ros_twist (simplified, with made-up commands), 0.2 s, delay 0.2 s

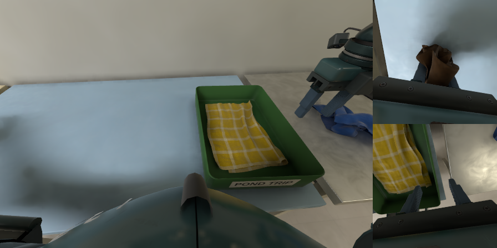R 378 -300 955, -1 0 -100, 12 -99 -1, 60. L 268 771 815, 0 1 -100, 8 -100 -1, 29. Base. Head 3 47. Camera 108 3 1180, 68 4 -73, 5 -100 0

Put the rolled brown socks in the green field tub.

right_twist: {linear: {x: 0.000, y: 0.000, z: 0.000}, angular: {x: 0.00, y: 0.00, z: 0.00}}
right_gripper: {position: 0.060}
left_twist: {linear: {x: 0.000, y: -0.001, z: 0.000}, angular: {x: -0.02, y: 0.02, z: 0.00}}
left_gripper: {position: 0.012}
cmd_vel: {linear: {x: 0.000, y: 0.000}, angular: {z: 0.00}}
head: {pan: 0.00, tilt: 0.00}
